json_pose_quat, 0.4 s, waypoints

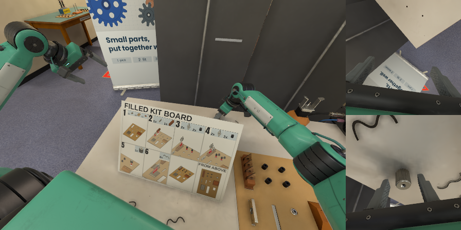R 771 54 811, 9 33 -94, -96 28 1, 55. L 490 550 1095, 65 -6 -76, -53 67 -51, 110. Base. Camera 130 37 1386, 65 30 -70, 42 -91 0
{"right": {"position": [0.771, 0.054, 0.811], "rotation": [0.139, -0.589, 0.789, 0.107], "gripper": 0.055}, "left": {"position": [0.490, 0.550, 1.095], "rotation": [0.305, -0.369, 0.862, -0.166], "gripper": 0.110}, "base": [0.000, 0.000, 0.000]}

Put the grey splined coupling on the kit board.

{"right": {"position": [0.772, 0.055, 0.806], "rotation": [0.140, -0.591, 0.788, 0.104]}, "left": {"position": [0.490, 0.549, 1.095]}, "base": [0.001, 0.000, 0.000]}
